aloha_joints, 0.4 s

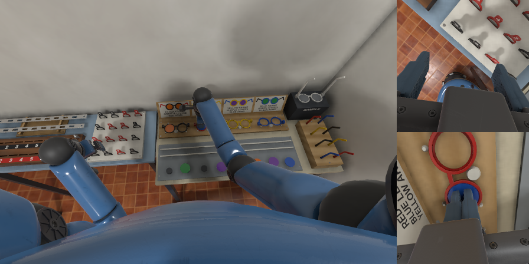R joints -20 23 74 0 -97 109, 548 -48 23, 1 0 -100, -100 -1 -1, 5. L joints 33 -8 136 0 -106 -1, 366 399 156, 32 20 -92, 53 -85 0, 94. Torso joints 700. Base. Camera 89 -4 802, 47 -3 -88, -6 -100 0
[0.568, -0.142, 2.380, 0.003, -1.850, -0.009, 1.00, -0.342, 0.409, 1.288, -0.003, -1.688, 1.906, 0.06, 0.700, 0.000, 0.000, 0.000]

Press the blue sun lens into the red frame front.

[0.572, -0.143, 2.390, 0.006, -1.857, -0.011, 1.00, -0.344, 0.387, 1.372, 0.001, -1.759, 1.908, 0.48, 0.699, 0.000, 0.000, 0.000]
